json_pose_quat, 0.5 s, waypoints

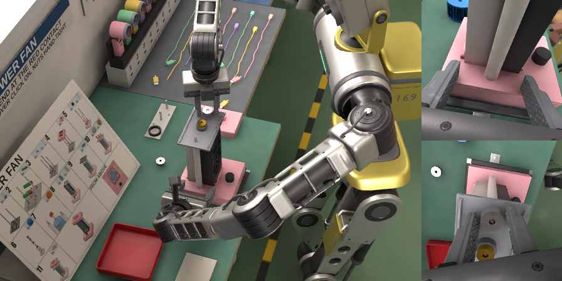R 384 -37 242, 0 0 -100, -100 -1 0, 32. L 426 66 60, -35 -84 -41, -93 38 0, 73. Base. Camera 413 1163 1459, -2 -67 -74, -100 7 -4
{"right": {"position": [0.384, -0.037, 0.242], "rotation": [0.001, -0.712, 0.702, -0.002], "gripper": 0.032}, "left": {"position": [0.426, 0.066, 0.060], "rotation": [0.449, 0.468, -0.699, 0.302], "gripper": 0.073}, "base": [0.000, 0.000, 0.000]}

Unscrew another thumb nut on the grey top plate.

{"right": {"rotation": [-0.001, -0.752, 0.659, 0.001], "gripper": 0.003}, "left": {"position": [0.426, 0.067, 0.056], "rotation": [0.446, 0.470, -0.701, 0.299]}}
